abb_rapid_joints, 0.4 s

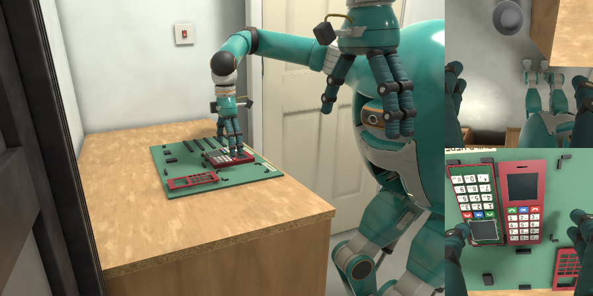R joints 117 79 -90 114 -80 78 147, 474 -236 65, 0 0 -100, -3 100 0, 121, tips 0 -70 146, 12 69 147, -12 69 147. L joints 137 84 -81 117 -61 98 -26, 413 217 243, 0 0 -100, 0 -100 0, 126, tips 0 75 145, 12 -74 147, -12 -74 147. Torso joints 383. Base. Camera 735 570 354, -27 -90 -33, -95 31 -5
T_ROB_R: MoveAbsJ [117.0,79.4,-89.7,114.0,-80.5,77.9,146.8], vmax, fine, tool0;
T_ROB_R: g_MoveTo 121.1;
T_ROB_R: Set_thumb [0.0,-69.5,146.3];
T_ROB_R: Set_index [11.5,68.8,147.3];
T_ROB_R: Set_middle [-11.5,68.5,147.1];
T_ROB_L: MoveAbsJ [137.1,83.9,-80.7,116.7,-60.8,97.6,-25.6], vmax, fine, tool0;
T_ROB_L: g_MoveTo 126.1;
T_ROB_L: Set_thumb [0.0,75.1,145.4];
T_ROB_L: Set_index [11.5,-74.1,146.5];
T_ROB_L: Set_middle [-11.5,-74.1,146.5];
Set_torso [383.3];
Set_base [0.0,0.0,0.0];

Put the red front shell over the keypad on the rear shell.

T_ROB_R: MoveAbsJ [118.9,75.7,-90.8,110.0,-79.3,78.2,146.5], vmax, fine, tool0;
T_ROB_R: g_MoveTo 91.4;
T_ROB_R: Set_thumb [0.0,-56.7,145.9];
T_ROB_R: Set_index [11.5,50.5,147.0];
T_ROB_R: Set_middle [-11.5,49.5,146.8];
T_ROB_L: MoveAbsJ [137.0,83.9,-80.8,116.8,-60.9,97.5,-25.7], vmax, fine, tool0;
